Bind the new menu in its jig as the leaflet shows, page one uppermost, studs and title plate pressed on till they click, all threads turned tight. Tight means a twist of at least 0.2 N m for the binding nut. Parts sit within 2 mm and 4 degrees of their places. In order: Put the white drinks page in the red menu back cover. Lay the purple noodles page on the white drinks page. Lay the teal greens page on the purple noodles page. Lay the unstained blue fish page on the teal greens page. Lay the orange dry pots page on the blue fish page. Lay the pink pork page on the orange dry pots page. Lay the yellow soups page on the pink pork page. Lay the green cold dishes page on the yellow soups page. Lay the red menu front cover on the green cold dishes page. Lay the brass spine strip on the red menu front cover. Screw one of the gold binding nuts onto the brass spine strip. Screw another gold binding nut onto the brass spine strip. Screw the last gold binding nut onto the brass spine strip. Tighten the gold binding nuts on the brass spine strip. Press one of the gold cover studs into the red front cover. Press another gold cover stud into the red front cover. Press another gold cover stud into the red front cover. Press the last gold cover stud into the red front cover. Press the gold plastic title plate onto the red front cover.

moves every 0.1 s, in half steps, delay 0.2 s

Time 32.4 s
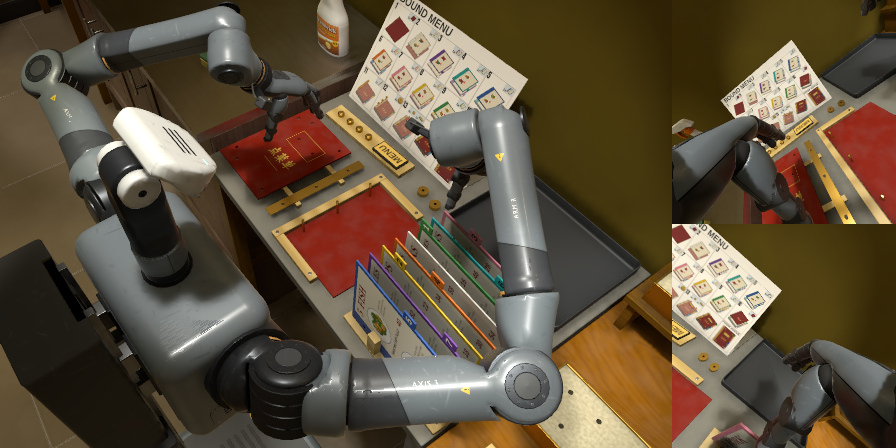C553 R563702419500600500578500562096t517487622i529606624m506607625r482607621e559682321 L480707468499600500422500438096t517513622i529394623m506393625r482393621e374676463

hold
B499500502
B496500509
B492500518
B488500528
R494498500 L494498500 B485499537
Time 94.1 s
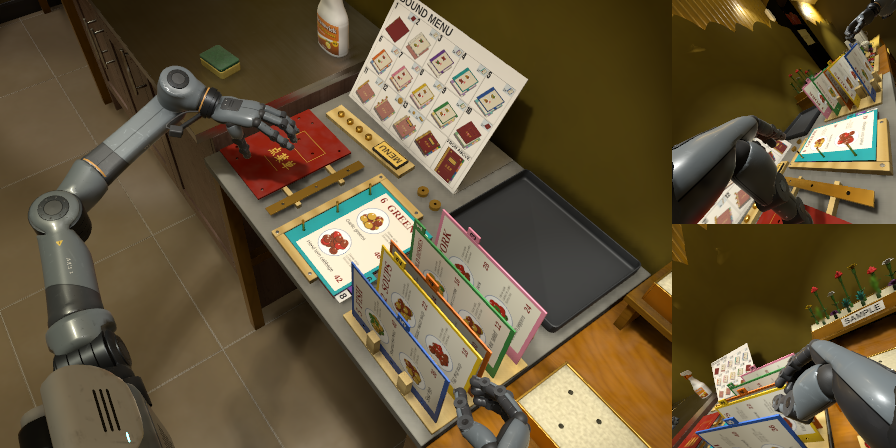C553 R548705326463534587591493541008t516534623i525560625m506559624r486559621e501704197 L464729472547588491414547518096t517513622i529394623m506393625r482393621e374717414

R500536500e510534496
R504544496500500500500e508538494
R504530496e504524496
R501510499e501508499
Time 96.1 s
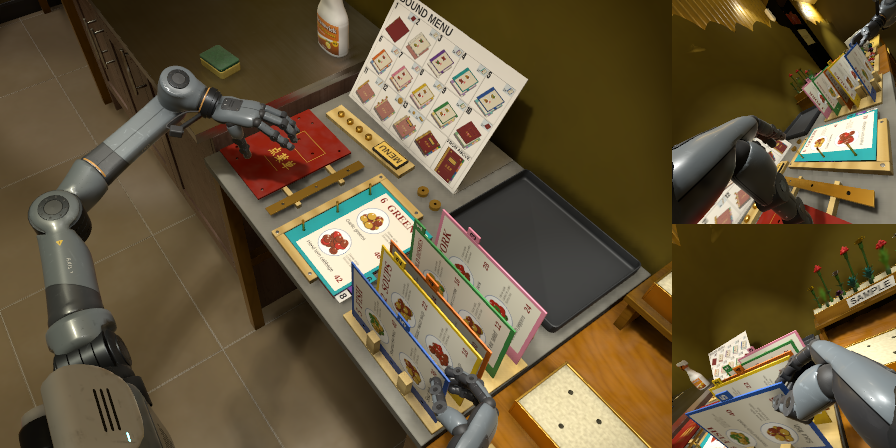C553 R542720337462534586591495542008t516534623i525560625m506559624r486559621e510712202 L465730472546588491414547518096t517513622i529394623m506393625r482393621e374717414

hold
hold
R500500500t500502500i500498500m500498500r500498500
R500500500499500501500t500504500i500495500m500496500r500496500
Rm500496500r500496500
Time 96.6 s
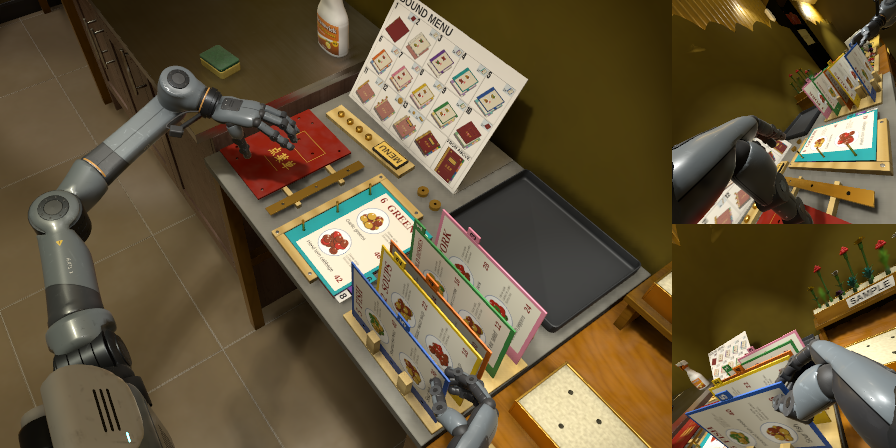C553 R542720337462535586591495542008t516534623i525560625m506559624r486559621e510712201 L464729472546588491414547518096t517513622i529394623m506393625r482393621e374717414

Rt500504500i500495500m500495500r500495500
Rt500499500i500495500m500495500r500501500
R500496500t501507498i500496498m500499499r500499499
R500482500t503522491i499490495m500496497r500497499
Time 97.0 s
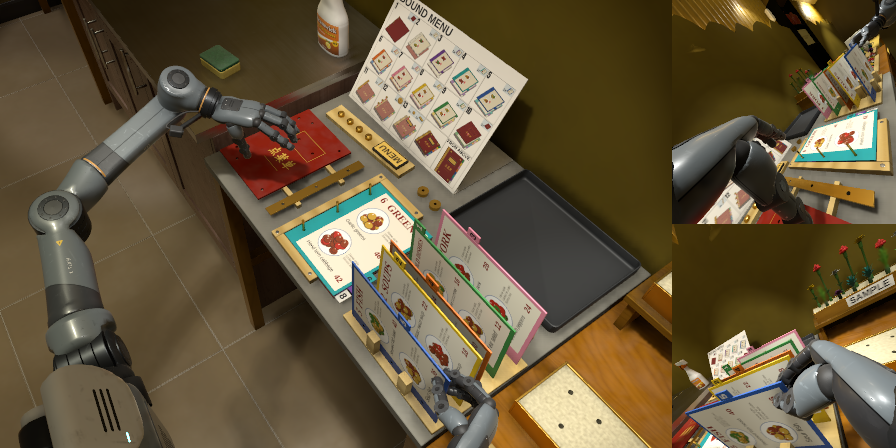C553 R542720337462535586591496542001t516537624i524554625m506555625r487555621e510712202 L464729472547588491414547518096t517513622i529394623m506393625r482393621e374717414

R500464500t505535482i499483491m500492495r500496498
R499438499t506536479i498480489m500490494r500495498
R499416499t506535480i498479489m500489494
R499400499
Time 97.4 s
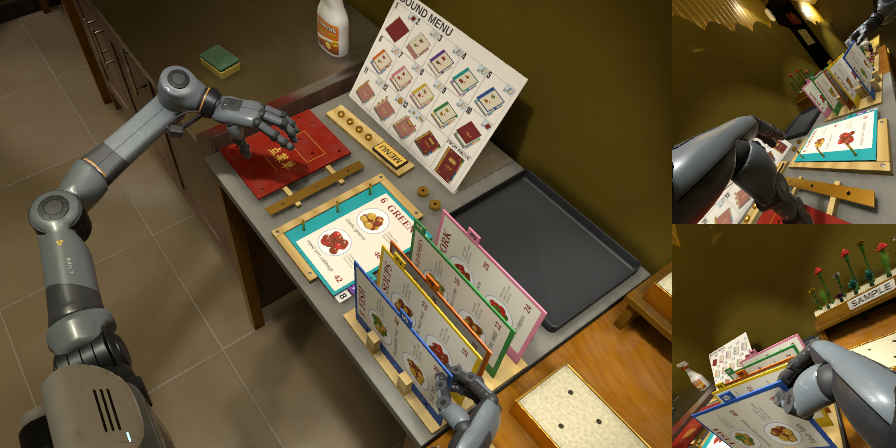C553 R542715337462535586591496542000t516540622i524553624m506554624r487555620e510710202 L465730472546588491414547518096t517513622i529394623m506393625r482393621e374717414

R494402506503502503500t507534481
R479436530506508517500
R464476557507514530500
R455512571510518535500
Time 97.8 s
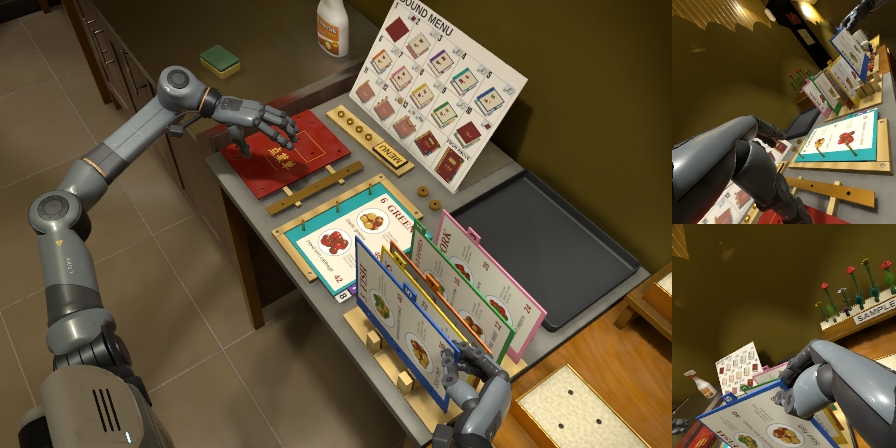C553 R542695338463534587591497540000t516541622i524553624m506554623r487554620e511706204 L464729472547588491414547518096t517513622i529394623m506393625r482393621e374717414

R454534573510520538500e524468546
R453544571510520538500
R454544570510520535500
R454546570510522535500
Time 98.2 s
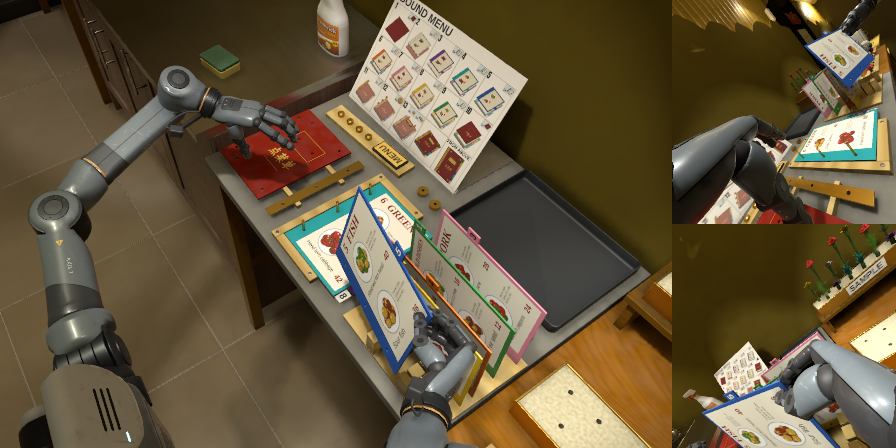C553 R533698353468519593594519529000t516540622i524553624m506554623r487554620e516700213 L464729472546588491414547518096t517513622i529394623m506393625r482393621e374717414

R451546573512522537500
R448546575514522537500
R447548577514524537500
R446548575514526537500e528524628
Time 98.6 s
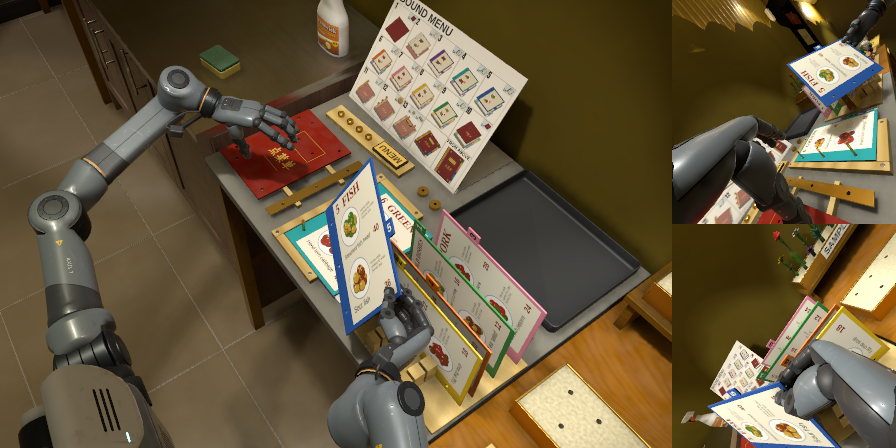C553 R523707369479503598590541517000t516540622i524553624m506553623r487553620e524698230 L464729472546588491414547518096t517513622i529394623m506393625r482393621e374717414

R446548575514526537500e517528631
R447546574516526535500e504532633
R448546570516528535500
R455544557514528537500
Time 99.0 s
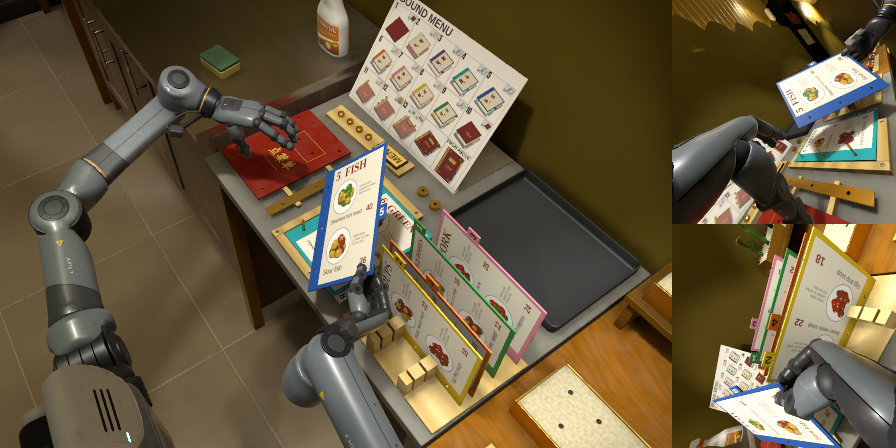C553 R512716385498489599578562508000t516540622i524553624m506553623r487553620e531703256 L464730472546588491414547517096t517513622i529394623m506393625r482393621e374717414

R464540546513528535500
R472536534513528535500t507535480i498478489m500491496
R476534527513528535500
R478532526512530534500
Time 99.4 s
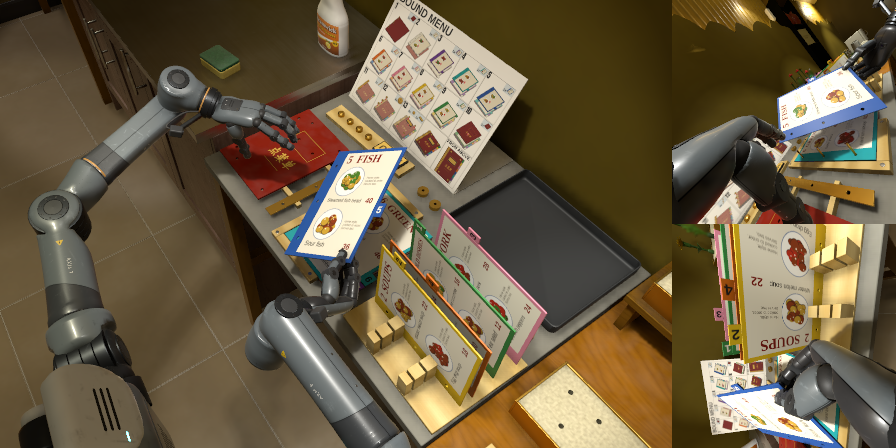C553 R504725397523482596560580501000t516540622i524553624m506553623r487553620e527710281 L464730472546588491414547517096t517513622i529394623m506393625r482393621e374717414

R478532526512530534500e462518564
R480536526512528531500e461506557
R483540523509526528500e464496546
R489540514506516520500e475490529
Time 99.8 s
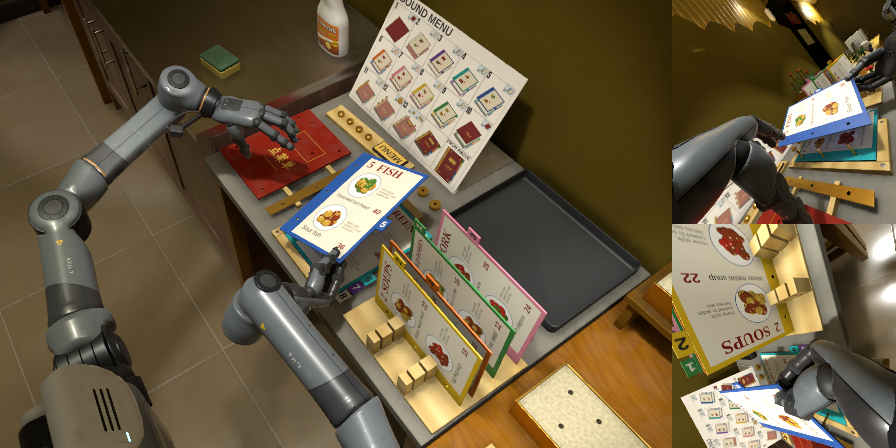C553 R500732403548483586537593497000t516540622i524553624m506553623r487553620e520716296 L465729472546588491414547518096t517513622i529394623m506393625r482393621e374717414

R496534504503508508500e489494511
R499522499
R499510499
hold
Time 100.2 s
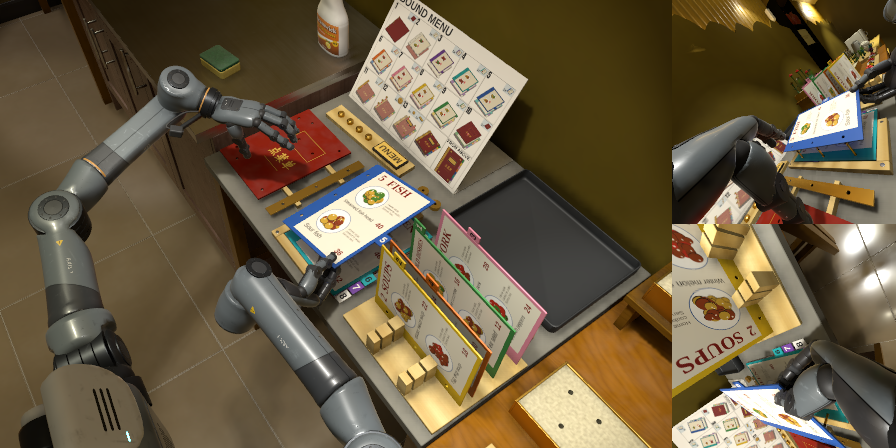C553 R499740405559487580526597497000t516540623i524553624m506554623r487553620e514715303 L464730472547588491414547517096t517513622i529394623m506393625r482393621e374717414

hold
hold
R500502500501500501500e499496501
R499508499504502504500e497492503
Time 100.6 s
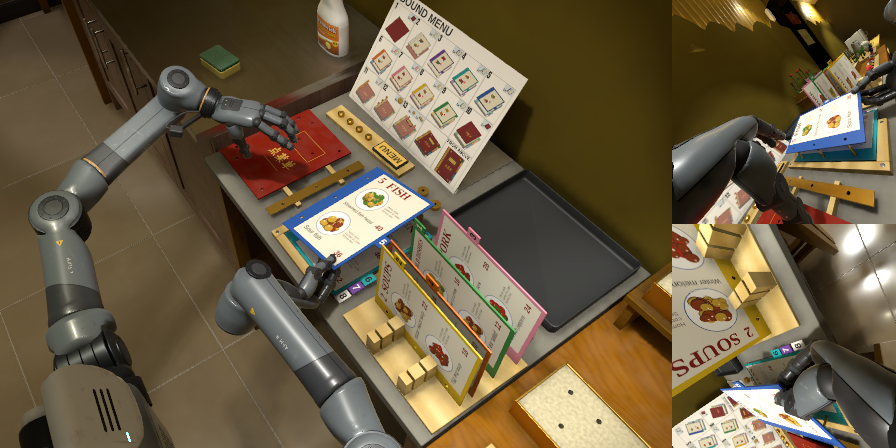C553 R499741405559487580526597497000t516540623i524553624m506554623r487553620e514715303 L464730472547588491414547518096t517513622i529394623m506393625r482393621e374717414

R499512499506504506500e496492504
R499514499506504506500e494494506
R499514499506504506500e496490501
R499512499e496488501
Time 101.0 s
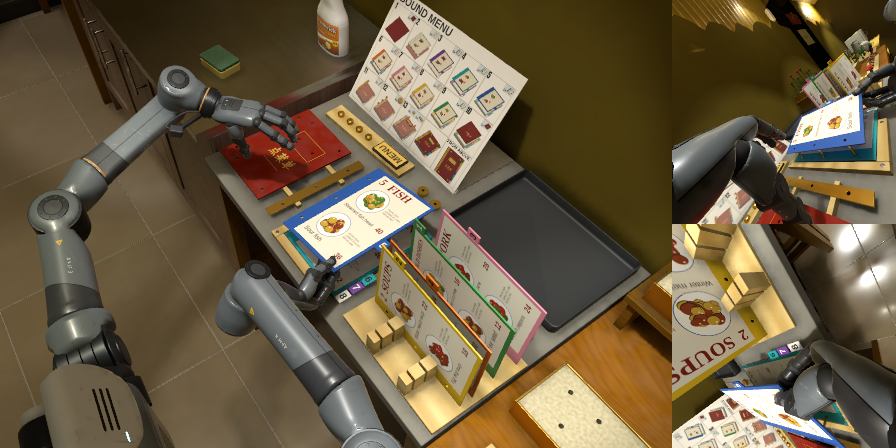C553 R499743405561487579523597498000t516540623i524553624m506554623r487553620e514714303 L464729472547588491414547518096t517513622i529394623m506393625r482393621e374717414

R501508499e497486500
R501506499e499486499
R500506500
R500506503
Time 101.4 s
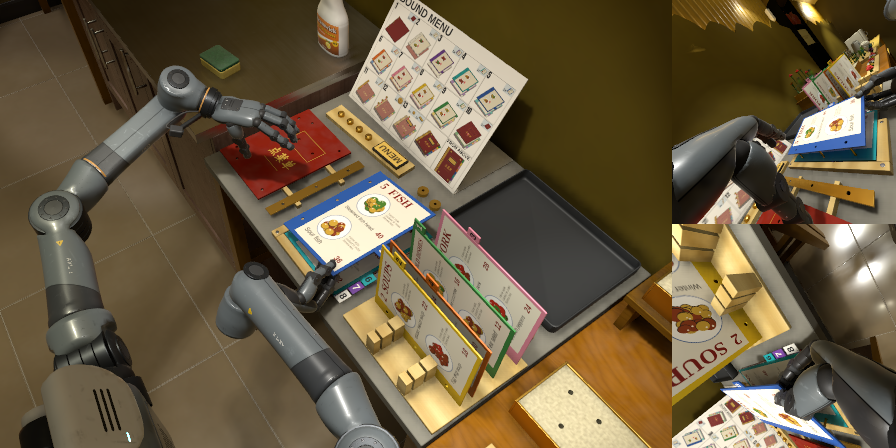C553 R498746405562487577521598500000t516540623i524553624m506554623r487553620e513712304 L464729472546588491414547518096t517513622i529394623m506393625r482393621e374717414

R499506501
R497506497
R499506499t508536480
R501506499
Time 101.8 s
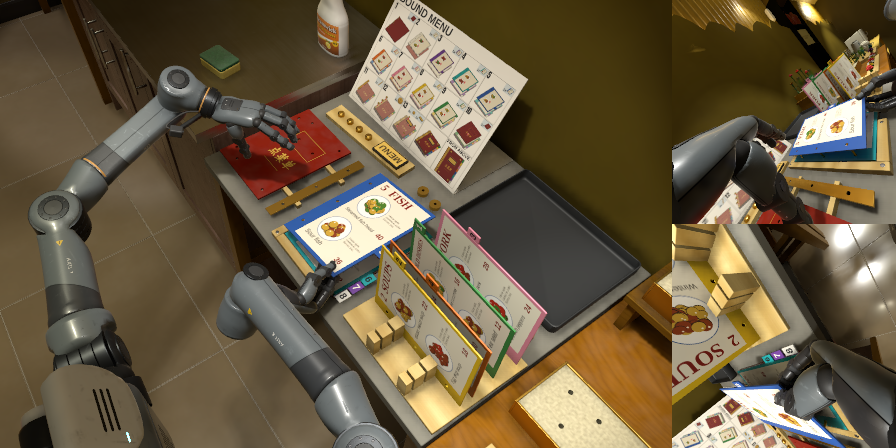C553 R498747405562487577521598500000t516540623i524553624m506554623r487553620e512711304 L464730472546588491414547518096t517513622i529394623m506393625r482393621e374717414

R501504499499502501500
R500504500493502504500
R500504500489502506500
R500504500489502506500
